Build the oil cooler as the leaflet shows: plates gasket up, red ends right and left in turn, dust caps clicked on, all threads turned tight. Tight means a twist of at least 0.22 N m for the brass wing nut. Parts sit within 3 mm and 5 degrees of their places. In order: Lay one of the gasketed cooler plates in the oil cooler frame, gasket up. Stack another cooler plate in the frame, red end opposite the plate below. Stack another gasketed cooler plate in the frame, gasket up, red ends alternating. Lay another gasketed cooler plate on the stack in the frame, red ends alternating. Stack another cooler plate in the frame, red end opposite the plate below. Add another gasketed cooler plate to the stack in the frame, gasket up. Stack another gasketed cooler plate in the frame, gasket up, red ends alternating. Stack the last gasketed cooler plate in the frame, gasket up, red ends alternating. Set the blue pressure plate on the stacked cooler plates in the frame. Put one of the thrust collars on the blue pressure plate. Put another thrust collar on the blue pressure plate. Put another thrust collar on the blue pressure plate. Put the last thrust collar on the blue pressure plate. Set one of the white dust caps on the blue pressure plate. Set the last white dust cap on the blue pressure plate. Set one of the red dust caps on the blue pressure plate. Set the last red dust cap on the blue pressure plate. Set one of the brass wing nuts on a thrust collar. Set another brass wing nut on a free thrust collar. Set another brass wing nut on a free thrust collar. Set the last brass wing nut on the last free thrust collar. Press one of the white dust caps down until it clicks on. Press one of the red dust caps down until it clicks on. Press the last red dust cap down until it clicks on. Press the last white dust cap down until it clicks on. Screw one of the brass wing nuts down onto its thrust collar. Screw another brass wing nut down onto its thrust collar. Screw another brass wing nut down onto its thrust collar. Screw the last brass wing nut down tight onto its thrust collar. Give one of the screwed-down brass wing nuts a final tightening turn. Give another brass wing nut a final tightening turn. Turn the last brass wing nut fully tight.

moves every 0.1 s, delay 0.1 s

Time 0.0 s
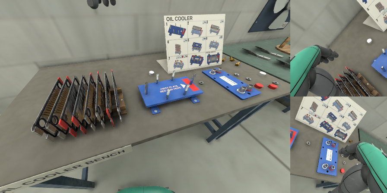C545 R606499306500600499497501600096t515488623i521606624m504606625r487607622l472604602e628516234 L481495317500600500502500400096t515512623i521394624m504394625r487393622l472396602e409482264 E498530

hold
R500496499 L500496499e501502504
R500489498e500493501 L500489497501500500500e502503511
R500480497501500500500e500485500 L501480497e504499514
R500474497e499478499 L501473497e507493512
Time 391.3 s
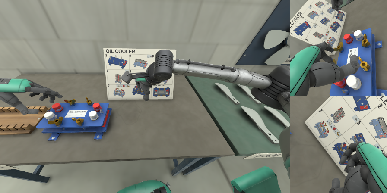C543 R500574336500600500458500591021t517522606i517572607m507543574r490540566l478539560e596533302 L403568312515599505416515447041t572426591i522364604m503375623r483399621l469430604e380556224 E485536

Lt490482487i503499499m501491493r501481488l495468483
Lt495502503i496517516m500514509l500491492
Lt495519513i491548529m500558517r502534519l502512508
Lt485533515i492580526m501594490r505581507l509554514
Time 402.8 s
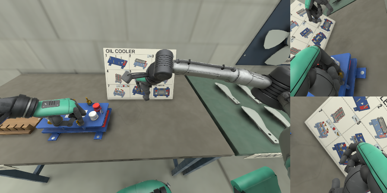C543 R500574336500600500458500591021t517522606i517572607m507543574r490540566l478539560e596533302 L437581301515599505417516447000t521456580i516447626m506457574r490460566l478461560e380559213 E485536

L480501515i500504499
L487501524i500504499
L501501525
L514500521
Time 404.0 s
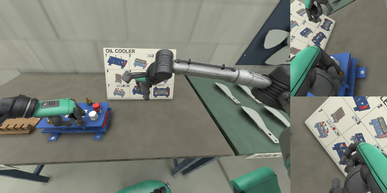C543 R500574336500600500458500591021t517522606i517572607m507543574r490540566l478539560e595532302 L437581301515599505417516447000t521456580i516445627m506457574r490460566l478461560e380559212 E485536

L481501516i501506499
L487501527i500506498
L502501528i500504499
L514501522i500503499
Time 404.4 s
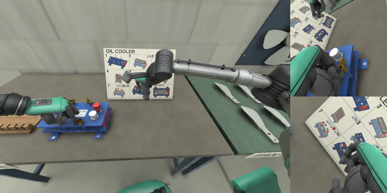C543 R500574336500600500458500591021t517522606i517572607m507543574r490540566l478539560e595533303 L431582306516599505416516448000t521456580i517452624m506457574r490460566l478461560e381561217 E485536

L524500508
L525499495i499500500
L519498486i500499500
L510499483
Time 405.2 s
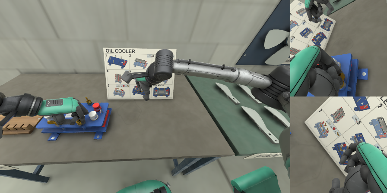C543 R501574336500600500458500591021t517522606i517572607m507543574r490540566l478539560e596532302 L440582303515599505417515447000t521456580i517450625m506457574r490460566l478461560e381562216 E485536

Li501506497
Li500504498
Li500502499
L499498499
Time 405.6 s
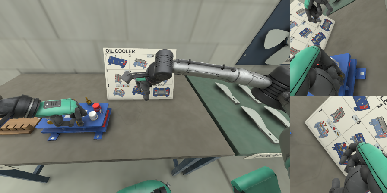C543 R500574336500600500458501591021t517522606i517572607m507543574r490540566l478539560e595532302 L440582303515599505417515447000t521456580i517454624m506457574r490460566l478461560e381562216 E485536

L500491501
L498482504i500501499
L482473504
L465469503i500501499
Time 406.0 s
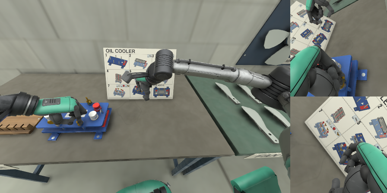C543 R500574336500600500458500591021t517522606i517572607m507543574r490540566l478539560e595532302 L439577304515599505417515447000t521456580i518454624m506457574r490460566l478461560e381560218 E485536

L456477502
L457490501i500499501
L464499501
L472503501
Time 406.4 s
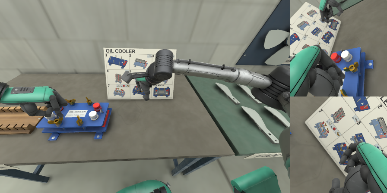C543 R501574336500600500458500591021t517522606i517572607m507543574r490540566l478539560e596532302 L422569304516599505417516447000t521456580i518455623m506457574r490460566l478461560e379556216 E485536

L484507501i499497501
L494509500e499497496
hold
hold
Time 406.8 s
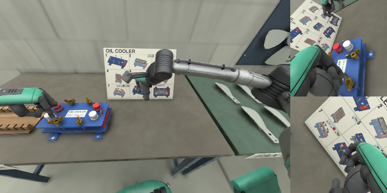C543 R501574336500600500458500591021t517522606i517572607m507543574r490540566l478539560e596532302 L416572305516599504416516447000t521456580i517452624m506457574r490460566l478461560e379555214 E485536

hold
L500500500
L500502499
L501511491
L502520484
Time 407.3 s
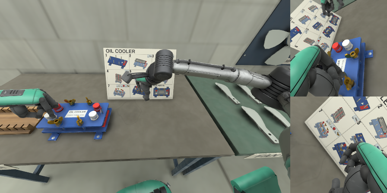C543 R501574336500600500458500591021t517522606i517572607m507543574r490540566l478539560e596532302 L416573304516599505417516447000t521456580i517452625m506457574r490460566l478461560e379555212 E485536

L499521486
L494515494
L486508502
L481503509
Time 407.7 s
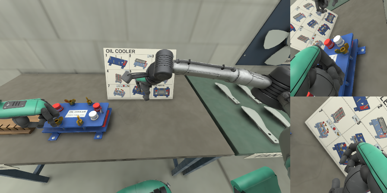C543 R500574336500600500458500591021t517522606i517572607m507543574r490540566l478539560e596533302 L415581300515599505416516447000t521456580i517452625m506457574r490460566l478461560e379554207 E485536

L485501517
L495500522500499501500
L508500521
L518499517
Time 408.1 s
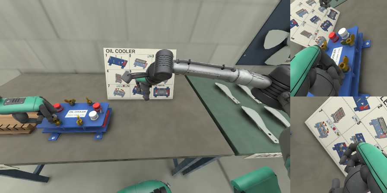C543 R501574336501600500458500591021t517522606i517572607m507543574r490540566l478539560e596532302 L410581307515599505417515447000t521456580i518454624m506457574r490460566l478461560e380558216 E485536

L524500505
L524500493
L515500482500500500500i499497501
L505500476i500497501
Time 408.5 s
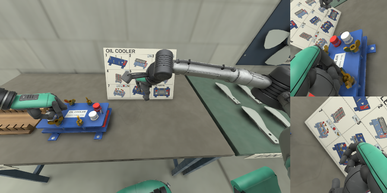C543 R501574336500600500458501591021t517522606i517572607m507543574r490540566l478539560e596532302 L419581308515599505417515447000t521456580i517453624m506457574r490460566l478461560e380559214 E485536

L493500477i500498501
L484500483
L478500495
L477500506i500504499
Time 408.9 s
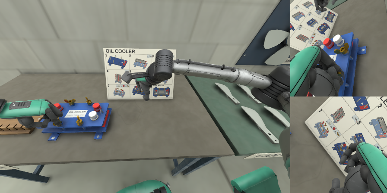C543 R500574336500600500458500591021t517522606i517572607m507543574r490540566l478539560e595532302 L415581300515599505417515447000t521456580i517447626m506457574r490460566l478461560e378554207 E485536

L483500517i500504499
L492500525i500502499
L506500525
L518500518
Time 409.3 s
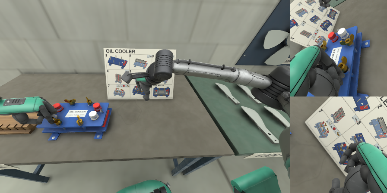C543 R501574336501600500458500591021t517522606i517572607m507543574r490540566l478539560e596533302 L410581307515599504417515447000t521456580i518455623m506457574r490460566l478461560e380559216 E485536

L524500505
L524500493i499496502e499497495
L516499483e495490483
L506500477i499497501e494485475
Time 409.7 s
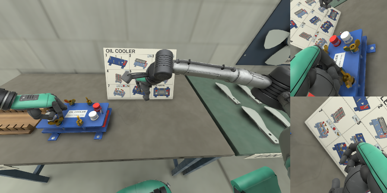C543 R501574336500600500458501591021t517522606i517572607m507543574r490540566l478539560e596532302 L418582309515599504417515447000t521456580i518453624m506457574r490460566l478461560e380559216 E485536

L494500477i500501500
L484500483i500501499
L478500494i500505499
L477500505i501506498
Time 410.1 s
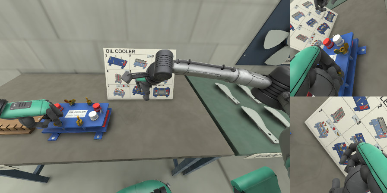C543 R500574336500600500458500591021t517522606i517572607m507543574r490540566l478539560e595533302 L415582300515599505417515447000t521456580i516448626m506457574r490460566l478461560e378553206 E485536

L482500517
L491501525
L505500525
L517500518
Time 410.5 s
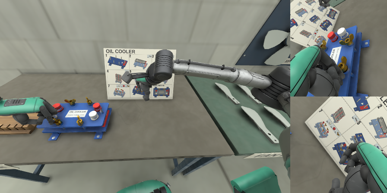C543 R501574336501600500458500591021t517522606i517572607m507543574r490540566l478539560e596533302 L410582307515599504417515447000t521456580i518456623m506457574r490460566l478461560e380558215 E485536

L524499506
L524499494i499497501
L517500483i499496501
L507500477
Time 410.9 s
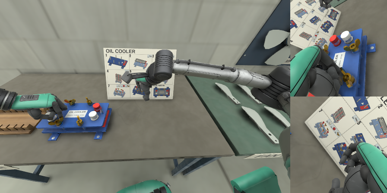C543 R501574336500600500458501591021t517522606i517572607m507543574r490540566l478539560e596532302 L418582309515599504417515447000t521456580i518455623m506457574r490460566l478461560e380559216 E485536

L495500477i499497501e493480474
L484500482i499497501e495481479
L478500494i500504499e498491492
L476500505i501507498e500500505
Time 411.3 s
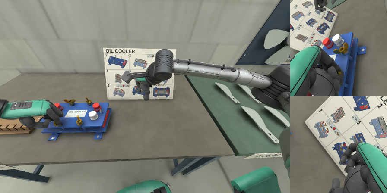C543 R500574336500600500458500591021t517522606i517572607m507543574r490540566l478539560e595532302 L415582300515599505417515447000t521456580i516445626m506457574r490460566l478461560e378552206 E485536

L481501517i501508497
L489501526i501506497
L504501526i500501499
L516500520
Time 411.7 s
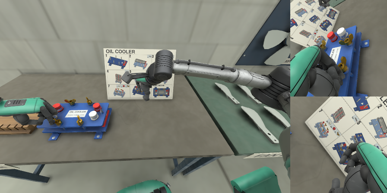C543 R501574336501600500458500591021t517522606i517572607m507543574r490540566l478539560e596533302 L410582307515599504417515447000t521456580i518458622m506457574r490460566l478461560e380557215 E485536

L524499507i499495502
L525499495i499496502
L518499487
L509499484
